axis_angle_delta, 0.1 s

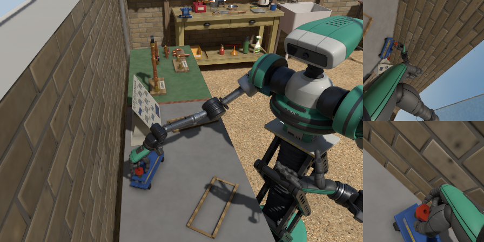R 653 -357 109, 1 -1 -100, 94 -35 1, 26, tips 15 18 124, 15 75 125, 7 44 74, -10 40 66, -21 40 59. L 394 209 448, 8 -64 77, -62 57 54, 96, tips 15 12 123, 21 -106 124, 4 -106 125, -13 -107 122, -28 -104 102. Base. Camera 1022 481 1028, -48 -66 -58, -80 60 -2

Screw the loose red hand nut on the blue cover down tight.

right position: -0.9 -0.6 0.1; rotation: 0.53 0.85 0.00 0.4; thumb: -0.1 -0.1 0.0; index: 0.0 0.0 0.0; middle: 0.0 0.0 0.0; ring: 0.0 0.0 0.0; little: -0.1 0.0 -0.1
left position: 0.0 0.0 0.0
base: 0.0 0.0 0.0
